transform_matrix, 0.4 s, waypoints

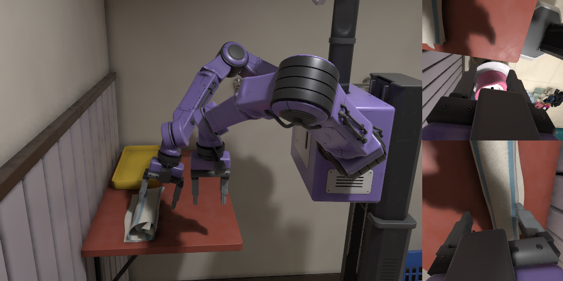R 536 9 834, 26 2 -96, 96 8 26, 85. L 381 141 910, 1 -9 -100, -100 -9 -1, 60. Base. Camera 350 1021 1356, 3 -95 -31, -100 -3 1
right matrix: -0.081 0.962 0.262 0.536 0.997 0.079 0.021 0.009 -0.001 0.263 -0.965 0.834; gripper: 0.085
left matrix: 0.085 -0.996 0.015 0.381 -0.992 -0.086 -0.090 0.141 0.091 -0.007 -0.996 0.910; gripper: 0.060
base: 0.000 0.000 0.000

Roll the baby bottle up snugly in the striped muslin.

right matrix: -0.083 0.964 0.253 0.578 0.997 0.080 0.021 0.013 -0.001 0.254 -0.967 0.833
left matrix: 0.085 -0.996 0.013 0.382 -0.992 -0.086 -0.090 0.141 0.091 -0.006 -0.996 0.910
